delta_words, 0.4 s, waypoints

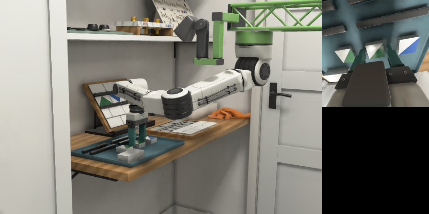R -96 407 1633, 0 100 0, 52 0 85, 63. Base. Camera 438, 0 16 99, 100 -1 0

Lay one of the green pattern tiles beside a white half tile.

R right 1 tipaway 0 close 45 B500500500
